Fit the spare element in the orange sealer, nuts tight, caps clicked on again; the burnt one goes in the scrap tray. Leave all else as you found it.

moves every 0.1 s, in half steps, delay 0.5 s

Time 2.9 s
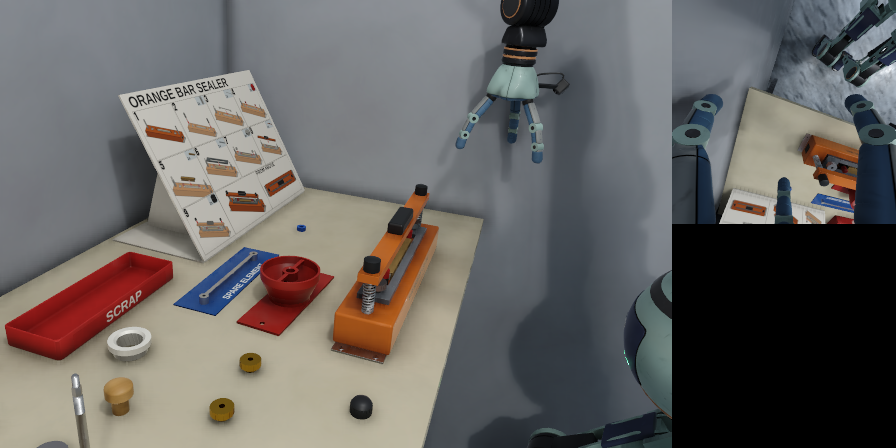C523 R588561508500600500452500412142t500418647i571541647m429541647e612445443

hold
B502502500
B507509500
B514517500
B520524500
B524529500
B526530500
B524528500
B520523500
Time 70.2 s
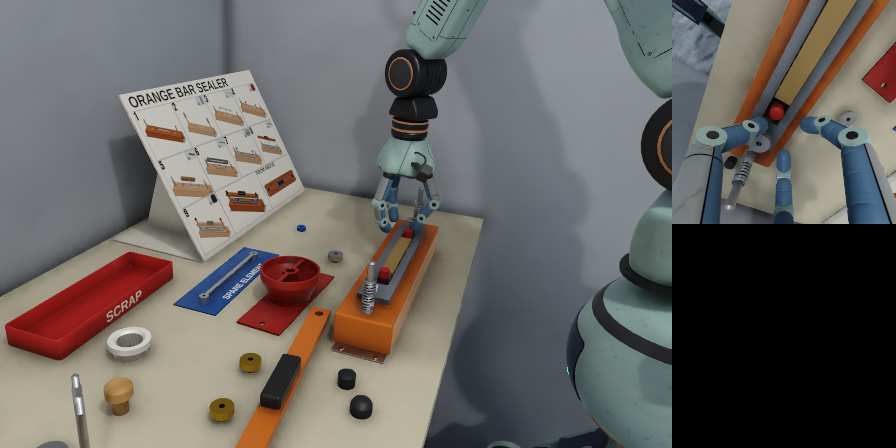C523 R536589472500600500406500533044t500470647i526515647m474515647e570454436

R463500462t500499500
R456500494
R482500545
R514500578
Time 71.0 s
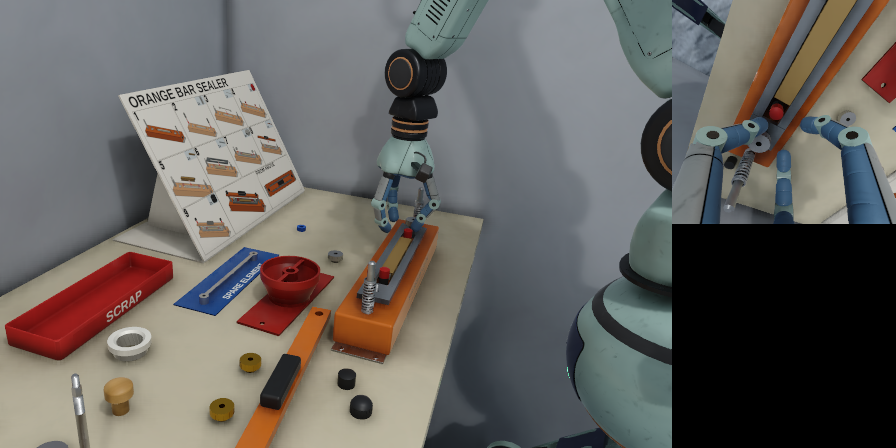C523 R536589472500600500406500533044t500470647i526515647m474515647e570454436

R465500461t500499501
R456500496t500499500
R482500546
R514500578
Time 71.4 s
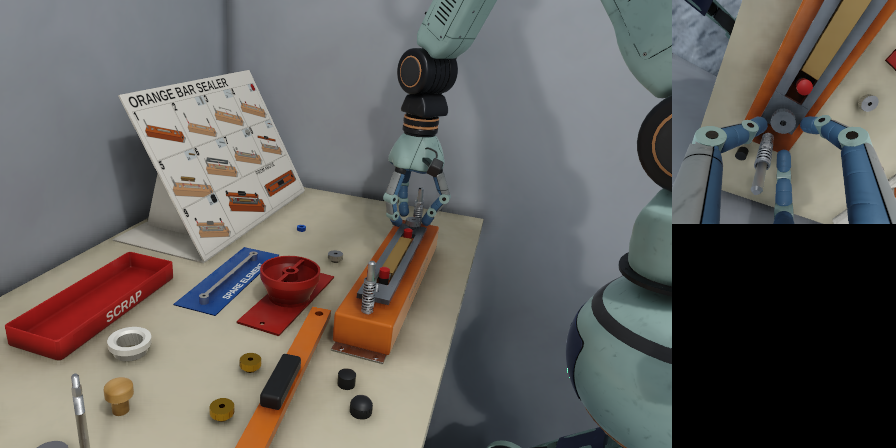C523 R543589478500600500406500533044t500471646i526515647m474515647e572454440

R534498556
R539502501t500513498
R526500465t500504500
R510498461t500501500
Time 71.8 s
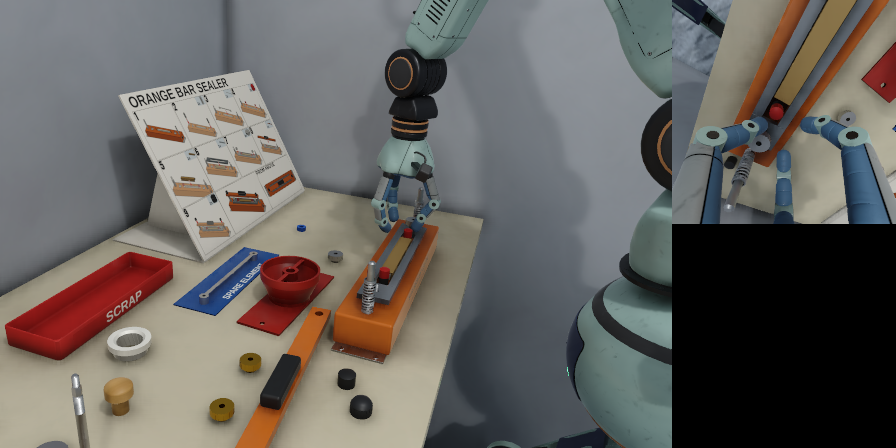C523 R536589473500600500406500533044t500470647i526515647m474515647e570454436

R499500479t500499500
hold
R500500500
hold
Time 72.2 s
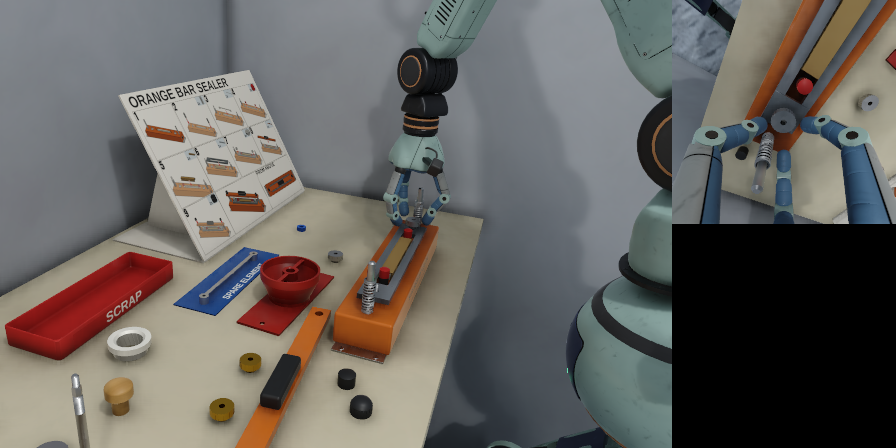C523 R543589479500600500406500533044t500471646i526515647m474515647e572454440

hold
hold
Rt500505500i495497500m505498500
hold
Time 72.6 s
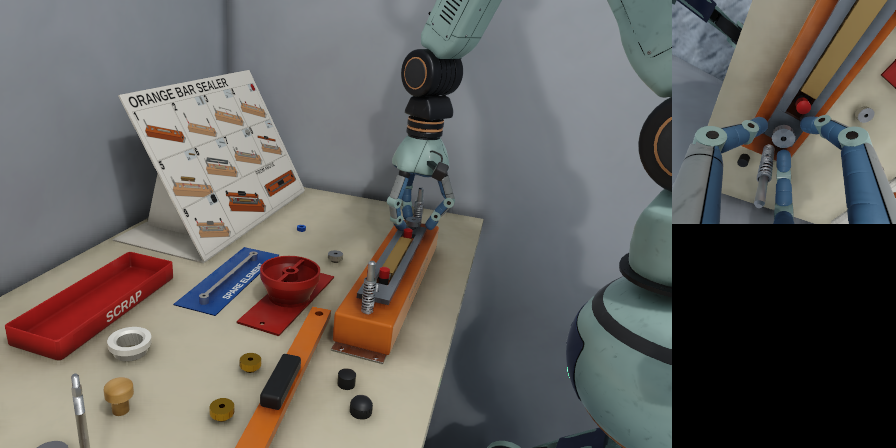C523 R543589475500600500406500533044t500470646i526515647m474515647e573453438

Rt500505500i495497500m505497500
Rt500505500i495497500m505497500
Rt500505500i495497500m505497500
Rt500505500i495497500m505497500
Rt500505500i495497500m505497500
Rt500505500i497498500m501499500
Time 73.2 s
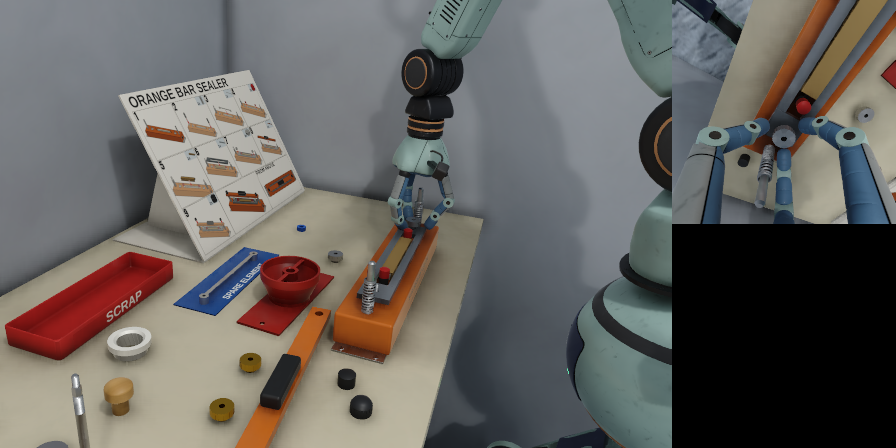C523 R543589474500600500406500533037t500474646i523513647m477513647e573453438

Rt500503498i495497497m505497497
Rt500506496i490494494m510494494
Rt500509495i486492492m514492492
Ri488493494
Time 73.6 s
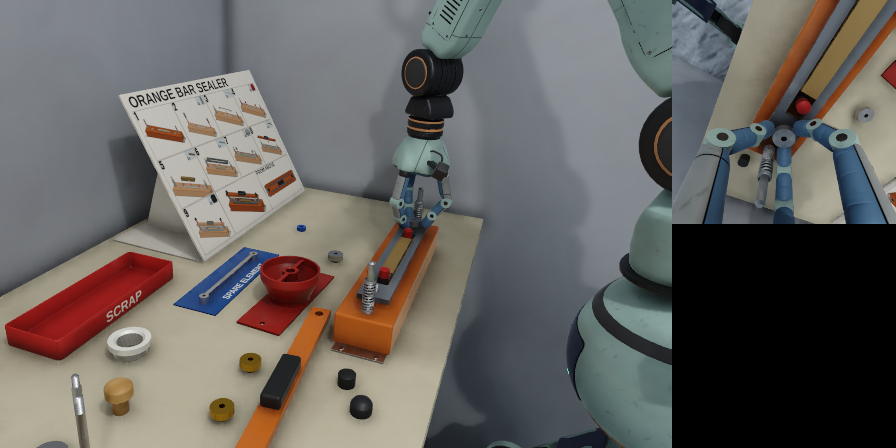C523 R543589475500600500406500533025t500480647i517510647m482510647e573453438

Rm513494494
R500496500
R500494500
hold
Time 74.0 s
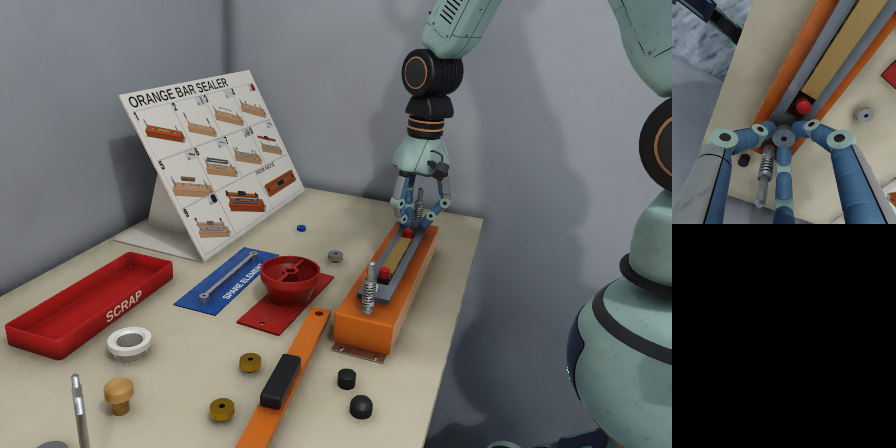C523 R543589475500600500406500533022t500481646i516509647m483509647e573453438

hold
hold
R500482500
R500458500
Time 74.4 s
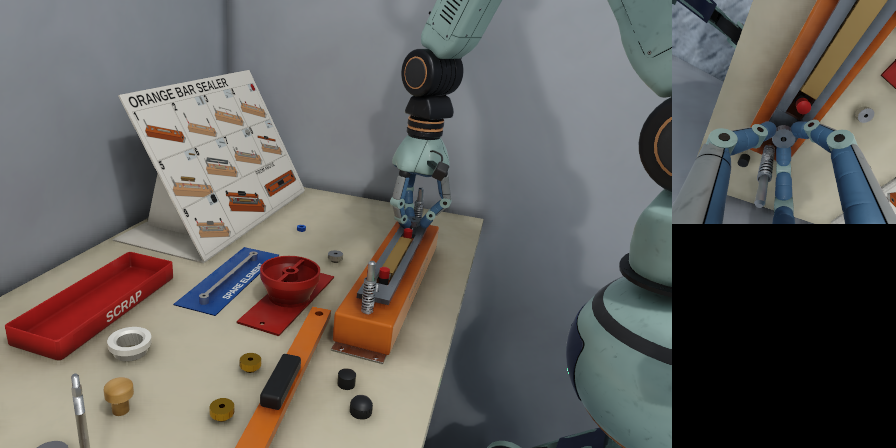C523 R543588475500600500406500533021t500481646i515509646m484509646e573453437

R498432507
R494416519
R487426547
R481452574
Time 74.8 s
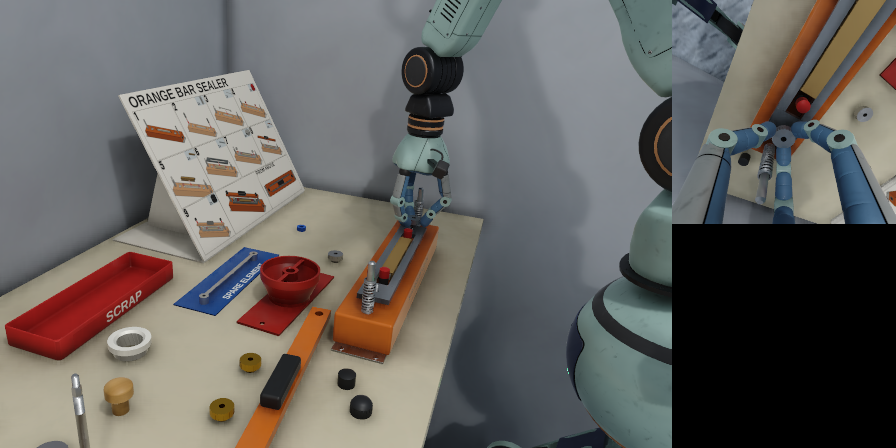C523 R543588474500600500406500533021t500481646i515509646m484509646e573452437

R478488588
R476520595
R476544595
R478556588
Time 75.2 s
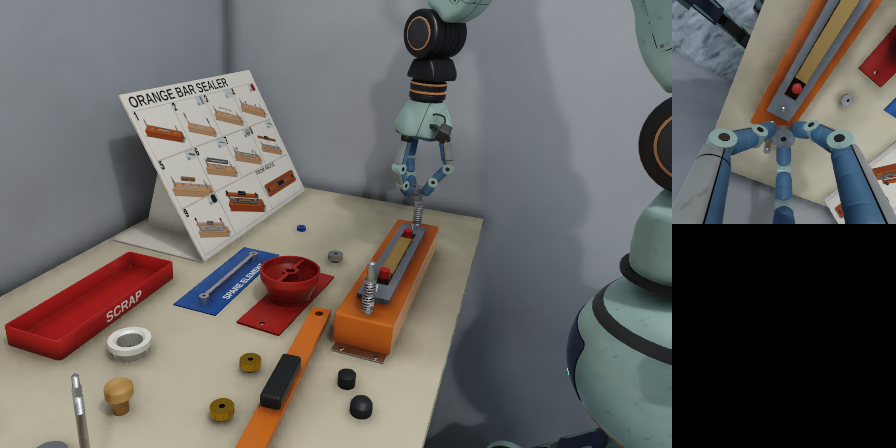C523 R542572478499600500406499533021t500481646i515509646m484509646e579447431

R480564583
R480568577
R481576574502502499500
R483580567
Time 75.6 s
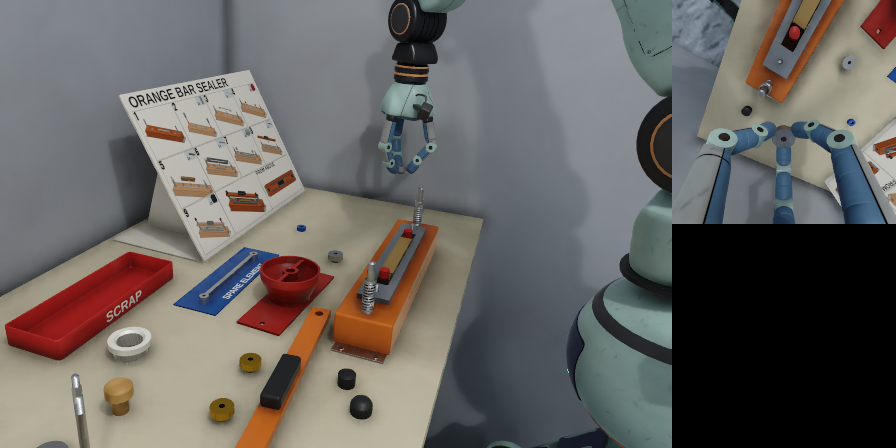C523 R537571497500600499406500533021t500481646i515509646m484509646e576452439

R487578553503500501500
R490572539
R495554521
R498536505
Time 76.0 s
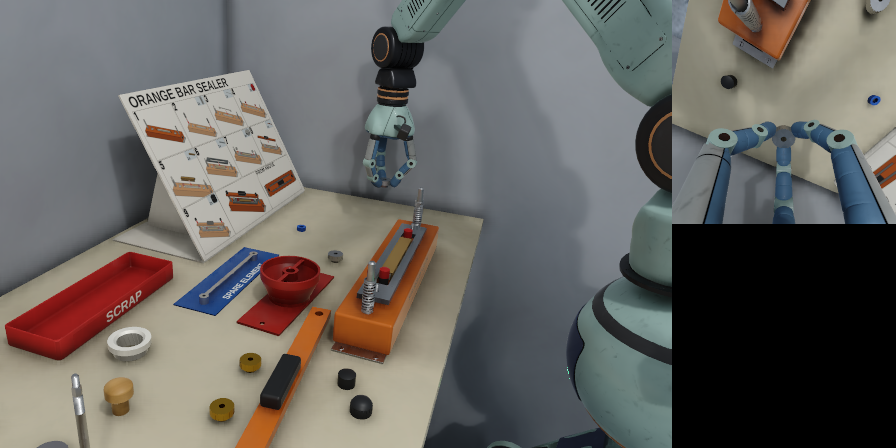C523 R533585515500600499406501533021t500481646i515509646m484509646e569466455

R499516498
hold
hold
Rt500505498i494496497m506497497
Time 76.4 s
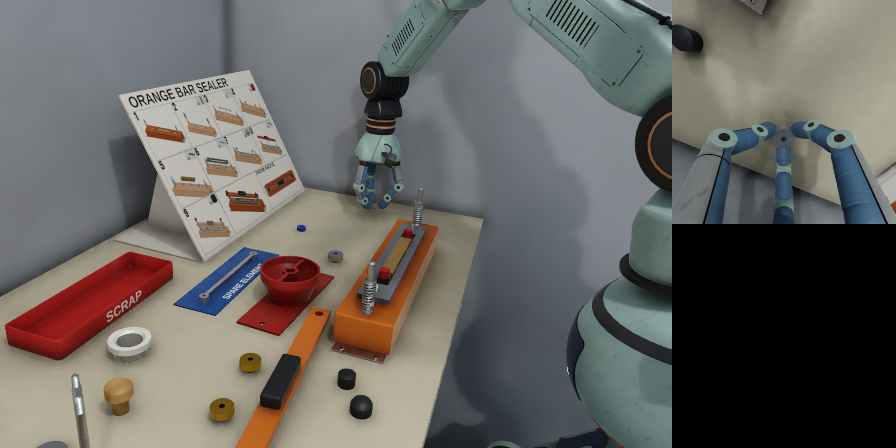C523 R530601525501600499406501533021t500481646i515509646m484509646e564482467

Rt500499500i499500500m501500500
Rt500498500i502501500m498501500
Rt500496500i504502500m497502500
Rt500490500i510506500m491505500
Rt500478500i520511500m481512500
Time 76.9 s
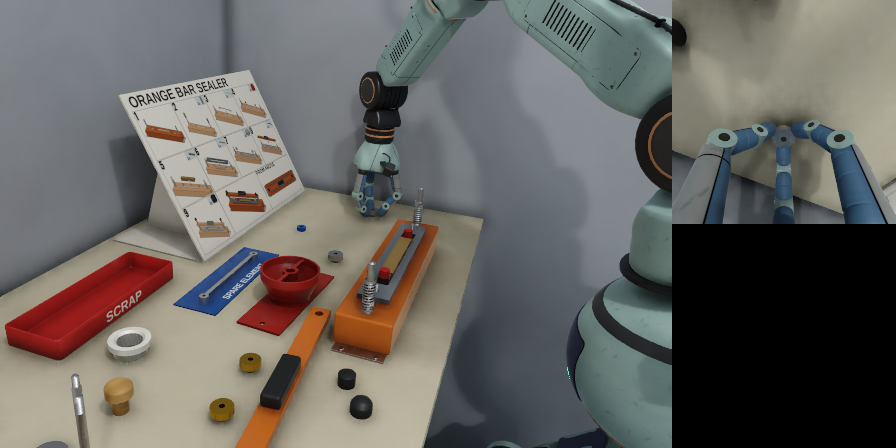C523 R530604526500600500406500533021t500481646i516509646m484509646e563486468

Rt500480500i518511500m482511500
Ri512507500
Rt500496500
Ri502501500
hold
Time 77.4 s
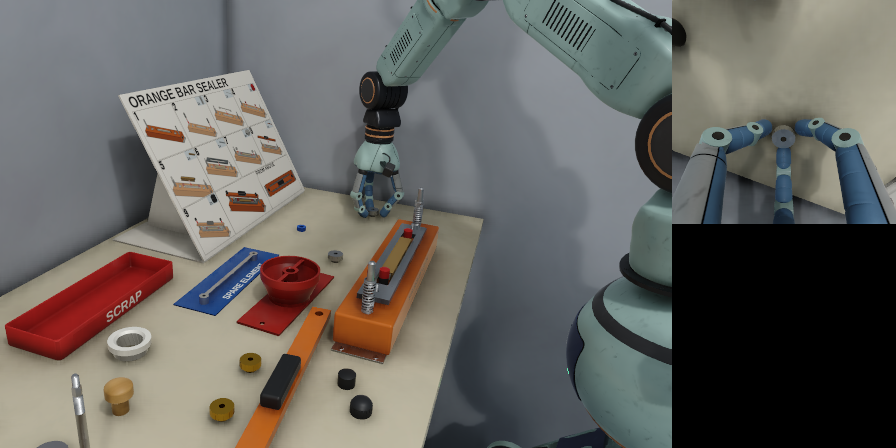C523 R530604526500600500406500533037t500473646i522513647m478513646e563485468

hold
R500484500
R500454500
R501426491
R500408475
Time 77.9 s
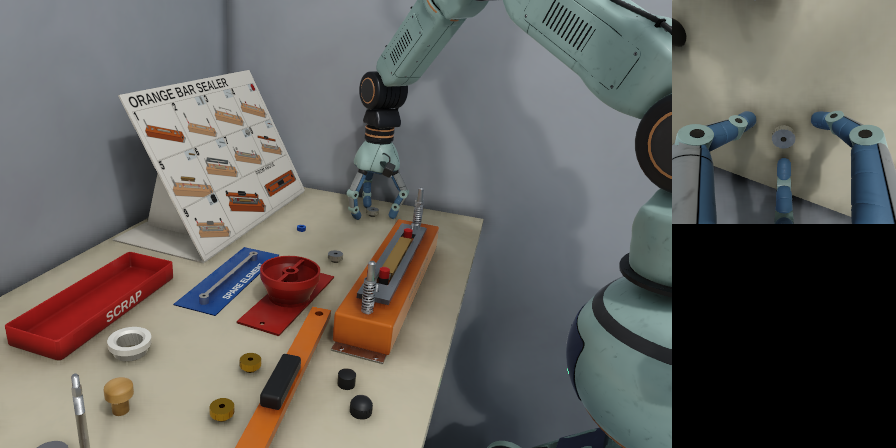C523 R530604526500600500406500533071t500456646i537522647m462522646e563485468

R499406454
R500420432
R500438415
R500452403
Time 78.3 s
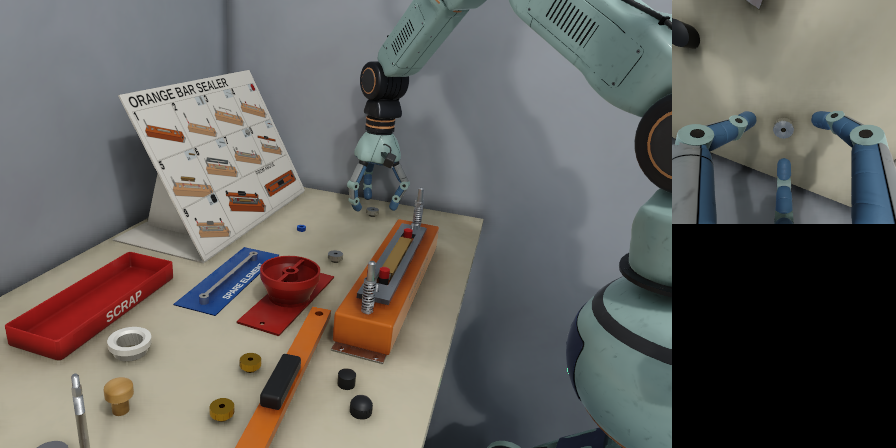C523 R530598525500600500406500533072t500456646i538522647m462522646e564483467

R499466394
R500480390
R499492388
R500502390
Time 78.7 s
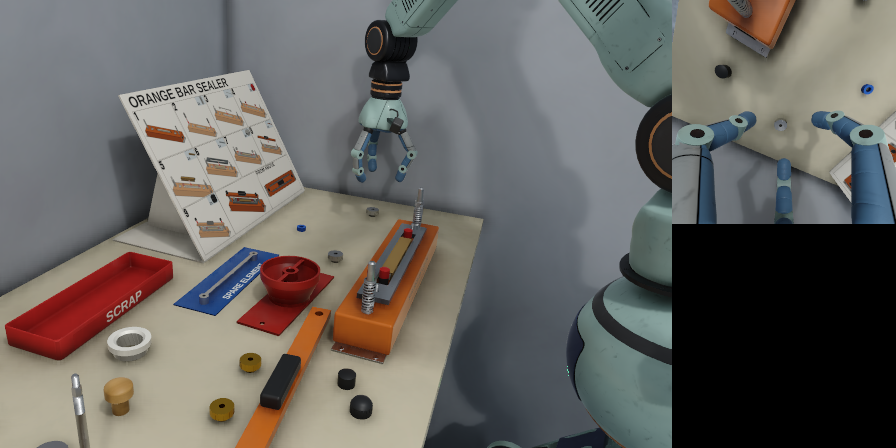C523 R530579514500600501406500533072t500456646i538522647m462522646e568467456

R502510389
R500516392
R499526394
R500538396
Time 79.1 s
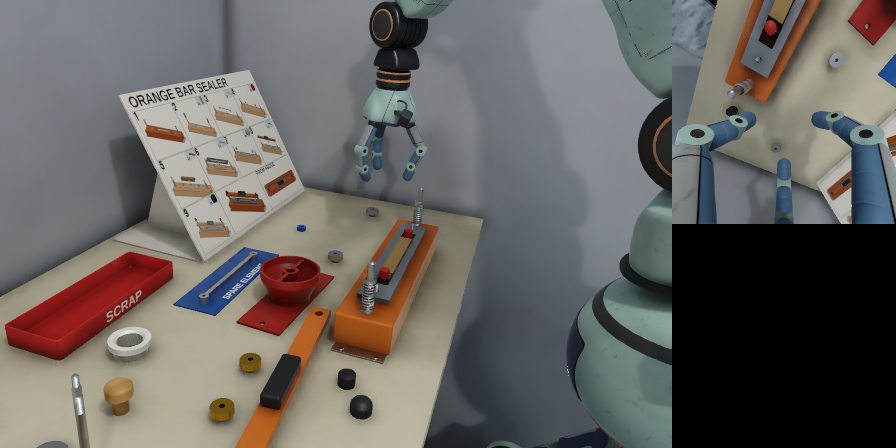C523 R530572490500600501406500534072t500456646i538522647m462522646e572454440

R500550409
R500562428
R501564453498498501500
R500550481
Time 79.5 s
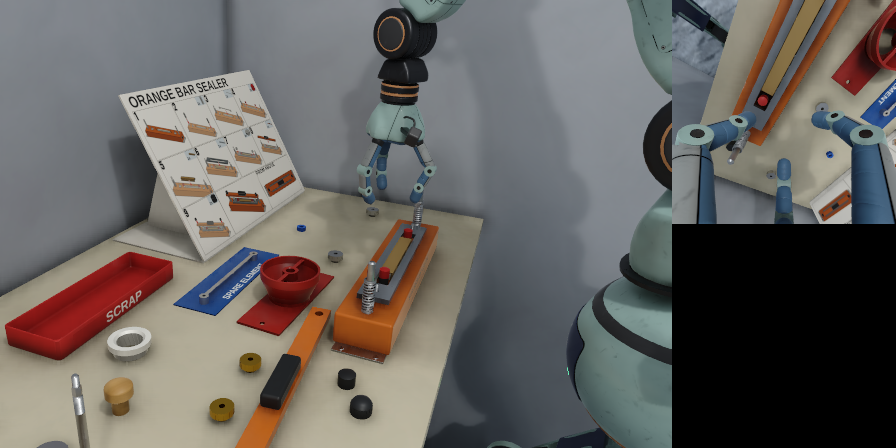C523 R530575466500600501406500534072t500456646i538522647m462522646e575448429

R501534496500500500500
R500518500
R500512500
hold
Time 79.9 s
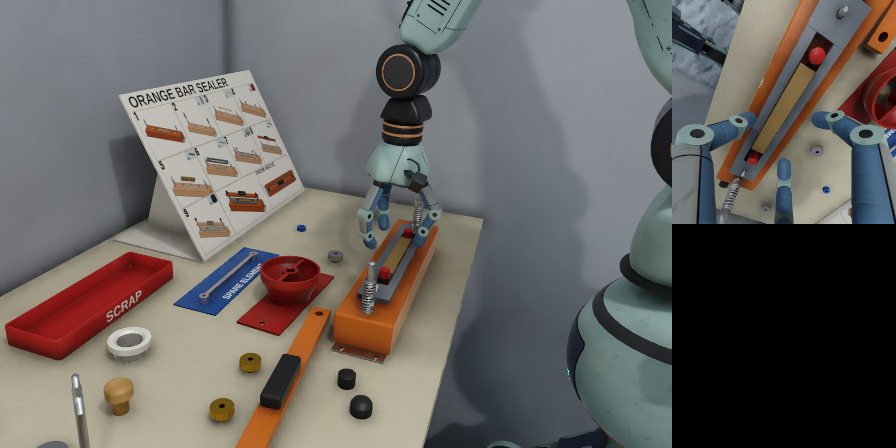C523 R531587448500600500406500533072t500456646i538522647m462522646e571449425

Ri501501501m501500501
hold
hold
hold
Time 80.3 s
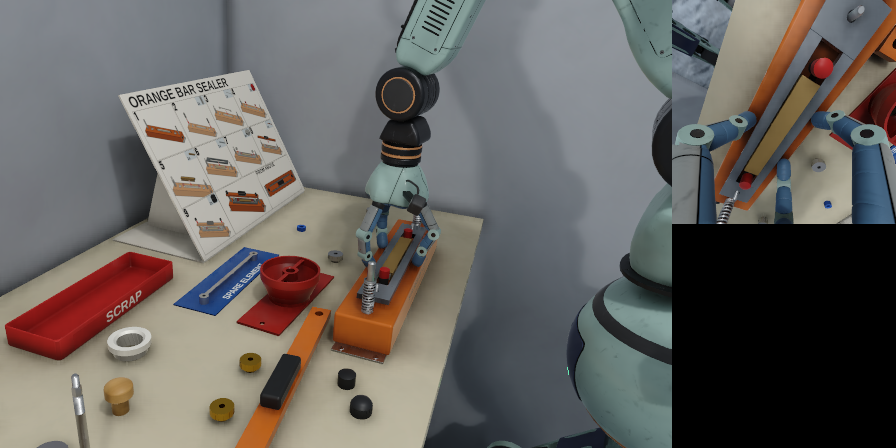C523 R531593446500600500406499533072t500456646i537521646m461522646e565453427

Rt500512500i490495501m510495501
hold
R502512499t500507500m511495500
Rt500503499i497499499m502499499
Rt500508498i492495498m508495498
Rt500513496i485491495m514492495
Rt500514496m515491496
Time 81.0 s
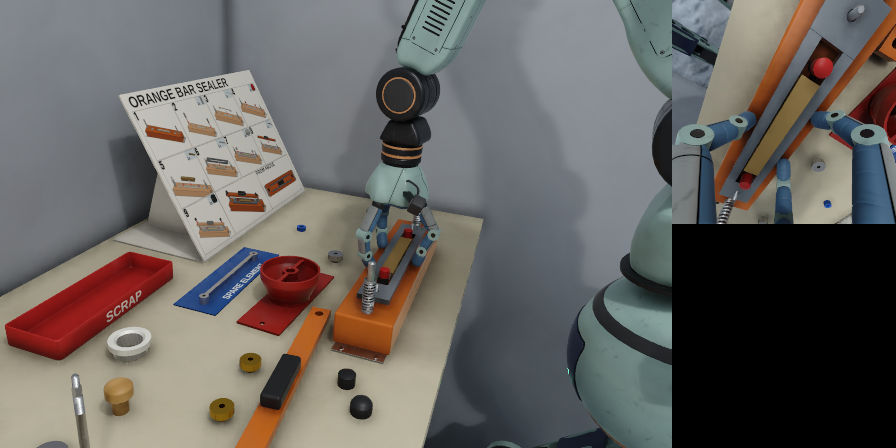C523 R531593447499600501406499533070t500458646i537521646m462521646e566453427

Rt500516496i487490496m513490496
Ri492490498m507490498
Ri494489498m505489498
hold
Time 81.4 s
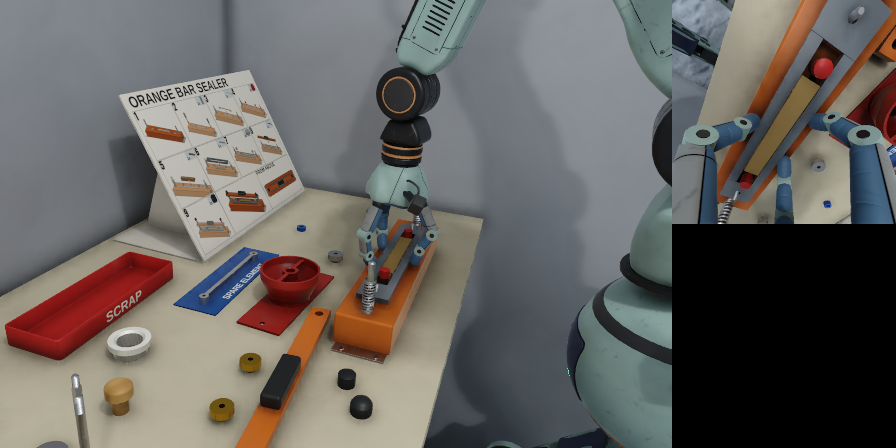C523 R531593446500600500406499533062t500461647i534520646m466520646e566453427

hold
R500492500i496488498m504488498
R500474500500500500500
R500460500
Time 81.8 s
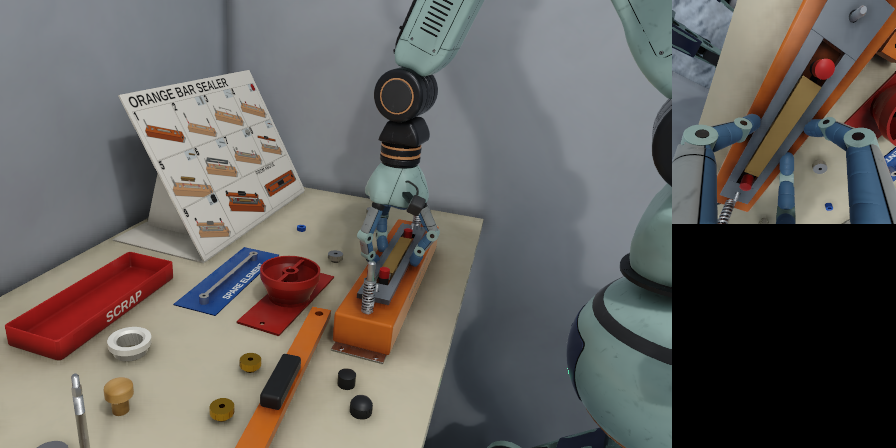C523 R531593446501600500406501533051t500462646i525519644m475519645e565453427

R500460500i491492496m509492496
R500474500
hold
hold
hold
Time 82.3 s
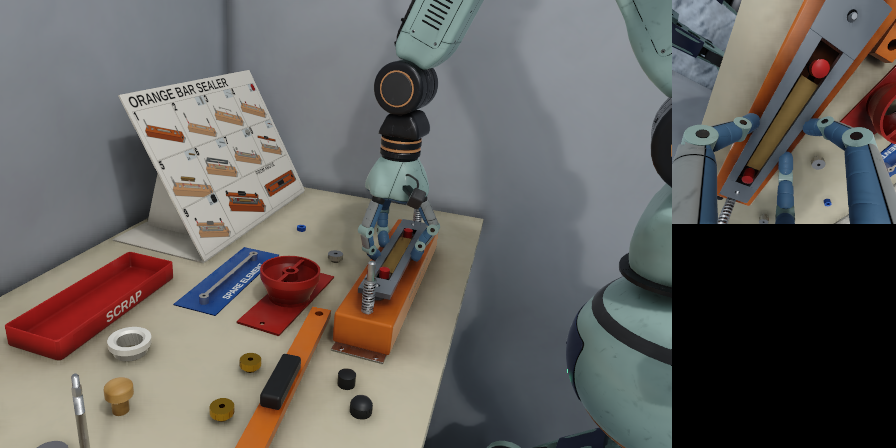C523 R531589446501600500406501533052t500461647i526518645m474518645e567451426

hold
hold
Ri494490498m505490498
hold
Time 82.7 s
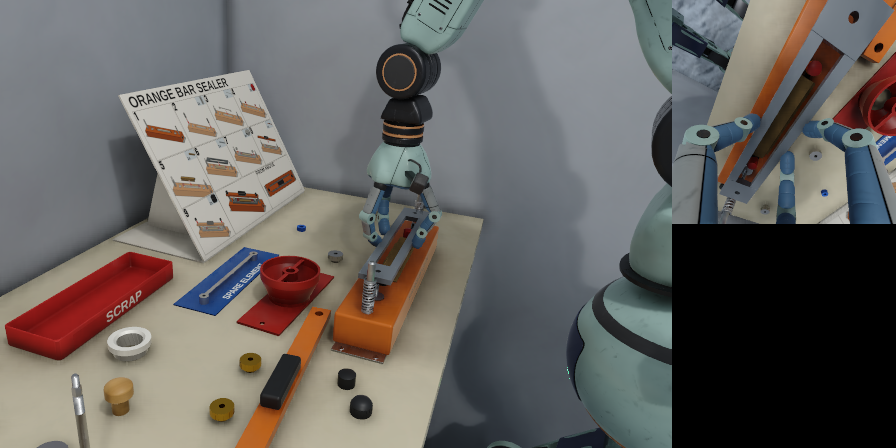C523 R531585446501600500406501533049t500462647i523519644m477519644e571449424

hold
R496480501
R489460506
R469454521
R449460543i495489497m506490497
R445478568
R453498589
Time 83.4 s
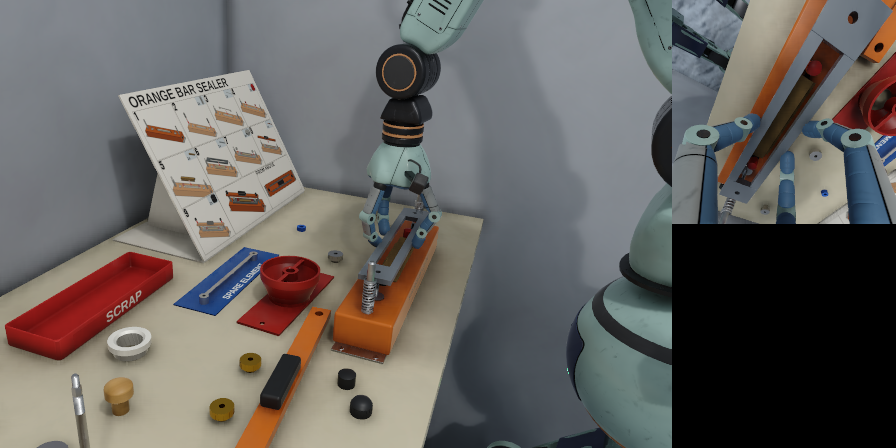C523 R531585446501600500406501533049t500462647i523519645m476519645e571449424

R467518599499500498500
R481532598i493491497m506491497
R491544596
R499552594502500499500
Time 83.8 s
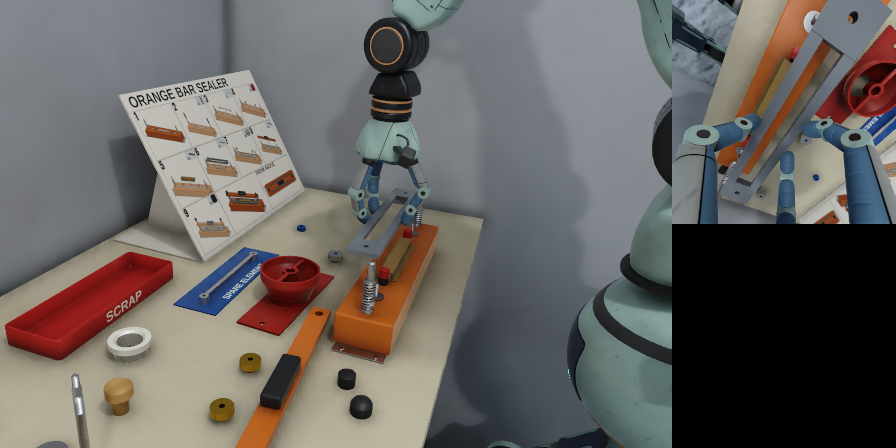C523 R524576451501600500406501533049t500462647i523519645m477518645e573447423

R504558590
R506562585502502499500
R509560567
R508554548
